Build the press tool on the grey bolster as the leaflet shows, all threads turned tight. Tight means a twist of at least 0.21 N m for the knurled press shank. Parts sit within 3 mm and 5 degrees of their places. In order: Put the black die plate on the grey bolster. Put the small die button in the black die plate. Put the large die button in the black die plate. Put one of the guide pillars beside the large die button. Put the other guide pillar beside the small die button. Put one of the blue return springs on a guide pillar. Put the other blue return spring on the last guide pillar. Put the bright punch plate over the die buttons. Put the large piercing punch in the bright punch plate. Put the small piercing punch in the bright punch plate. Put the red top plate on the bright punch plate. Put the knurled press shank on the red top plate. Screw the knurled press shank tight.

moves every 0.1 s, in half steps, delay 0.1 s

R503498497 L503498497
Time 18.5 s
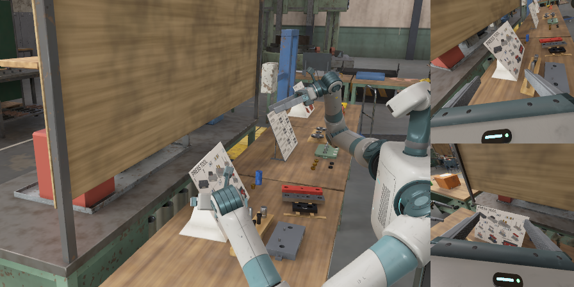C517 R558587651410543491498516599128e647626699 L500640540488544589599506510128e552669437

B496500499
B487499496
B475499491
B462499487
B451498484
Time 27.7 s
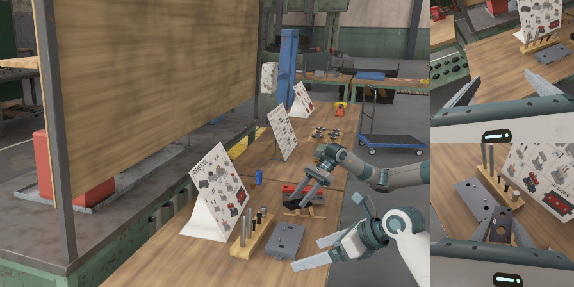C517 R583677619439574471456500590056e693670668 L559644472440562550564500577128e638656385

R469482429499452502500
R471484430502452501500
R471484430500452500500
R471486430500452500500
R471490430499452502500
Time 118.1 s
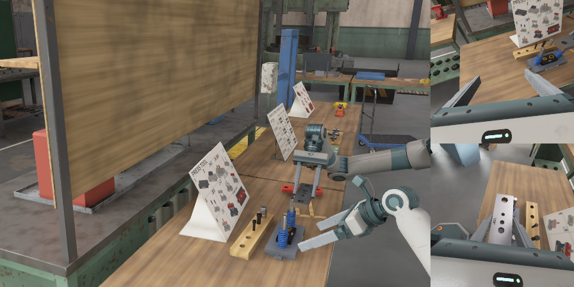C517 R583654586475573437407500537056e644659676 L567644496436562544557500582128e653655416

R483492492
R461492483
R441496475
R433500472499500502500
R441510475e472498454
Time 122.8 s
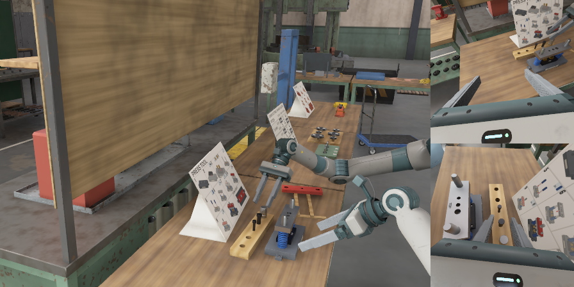C517 R546674607458573446421500561048e644662674 L567644496436562544557500582128e653655416

R488546483
R491534486499500502500
R496518492
R500506497
hold
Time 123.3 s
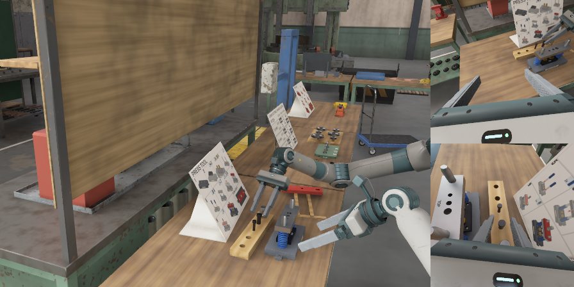C517 R544682603458573446421500561048e645665670 L567644496436562544557500582128e653655416

hold
R502498501500500500460
R502498501500500500460
R503498502500500500461
hold
hold
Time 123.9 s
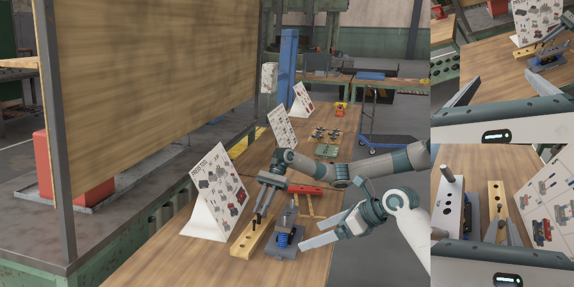C517 R544682603458573446421500561021e644666670 L567644496436562544557500582128e653655416

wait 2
R502488501
R502476501
R502456501
R504438498
R511420488500498500500
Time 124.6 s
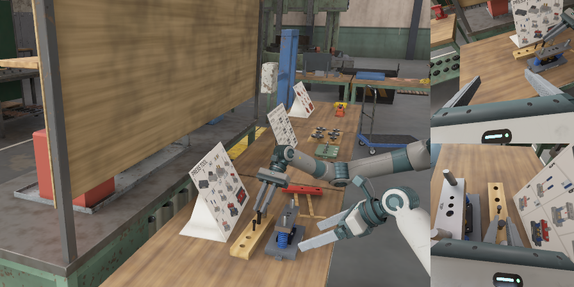C517 R544677603458573446421500561021e643663671 L567644496436562544557500582128e653655416

R521410473500494500500
R534404453500488500500e471460483
R545406434500484500500e469464474
R552408422499482502500
R559414416499480502500
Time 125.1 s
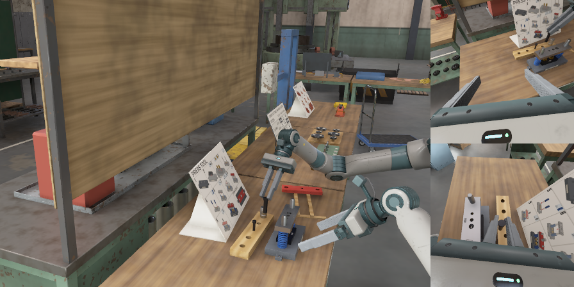C517 R549659594462573443417500556021e639656669 L567644496436562544557500582128e653655416

R563420414500480500500
R564430416500482500500
R560458430498486499500
R554490453498490499500
R539514479
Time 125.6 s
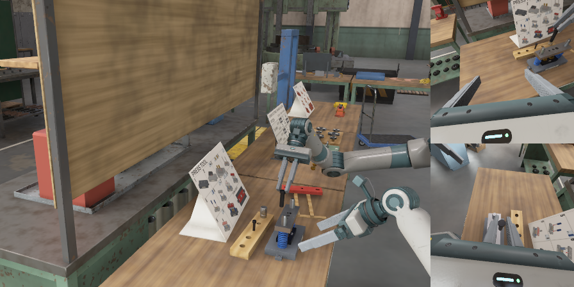C517 R562645577469573439411499545021e633649663 L567644496436562544557500582128e653655416

R522520497
R510514503
R505506504
hold
hold
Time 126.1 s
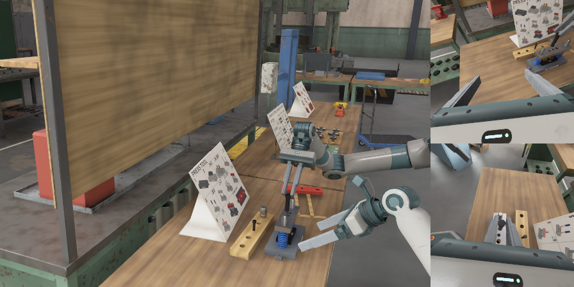C517 R566649575471573438410500543021e634652663 L567644496436562544557500582128e653655416

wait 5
R503498502
hold
hold
R502498501
hold
hold
hold
hold
R507498510
R513498522
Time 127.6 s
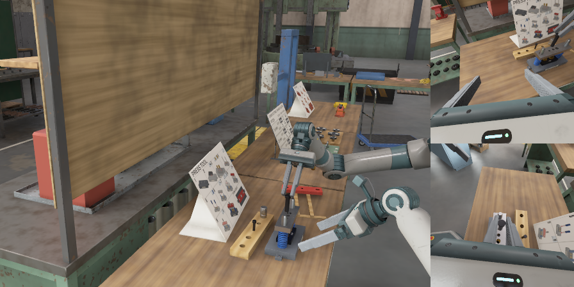C517 R565649576471573438410500543021e634652663 L567644496436562544557500582128e653655416

R521504541
R527508553e528522536
R525516547
R517522531
R509524514
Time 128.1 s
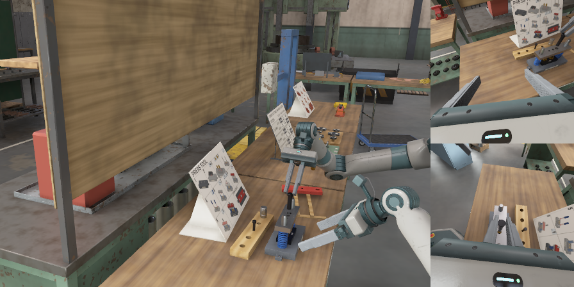C517 R570651584470573438410500543021e638655669 L567643496436562544557500582128e653655416

R505522506
R503518502
R503516502
R503510502
hold
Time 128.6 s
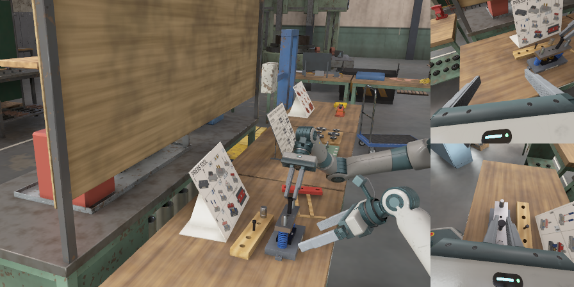C517 R570656585471573438410500543021e641658671 L567644496436562544557500582128e653655416

hold
hold
R502504501
R502514501
R502534501
R503546502
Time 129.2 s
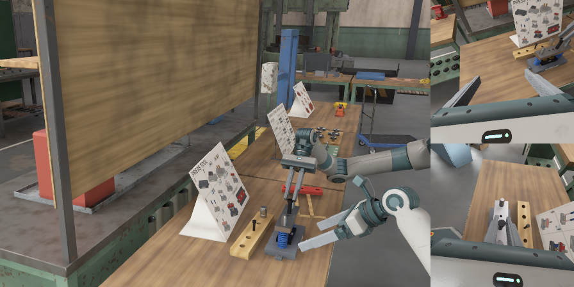C517 R570658585471573438410500543021e641659671 L567644496436562544557500582128e653655416

R503550502
R503544502
R502534501
R502522501
R502512501
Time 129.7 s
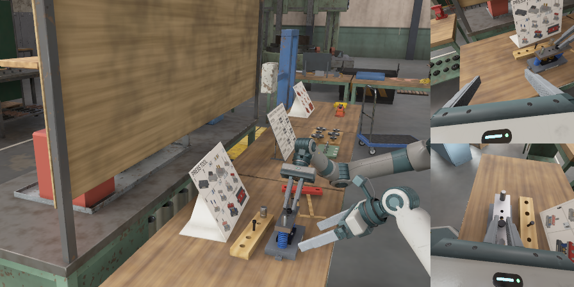C517 R570668585471573438410500543021e645666671 L567644496436562544557500582128e653655416

hold
hold
hold
R503498502500500500513
hold
